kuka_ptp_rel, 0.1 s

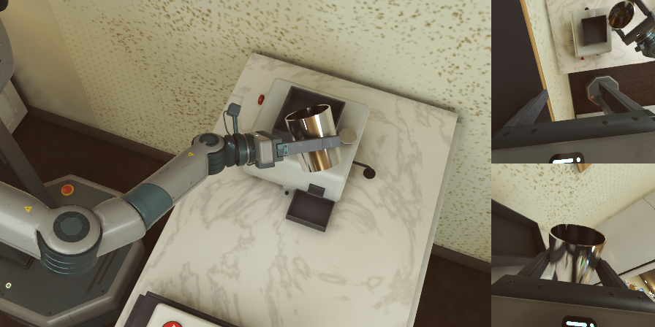R joints 79 5 -103 76 -16 -38 -121, 829 202 245, 81 57 -13, 47 -50 73, 95. L joints 141 -11 120 84 39 84 124, 562 456 520, 0 0 -100, 0 -100 0, 128. Torso joints 855. Camera 909 -482 1282, -18 47 -86, 93 36 0

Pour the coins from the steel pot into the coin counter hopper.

R: PTP_REL {A1 0.59, A2 -1.86, A3 -1.03, A4 -4.04, A5 -0.80, A6 3.70, A7 -0.87}
R: GRIP(85.2)
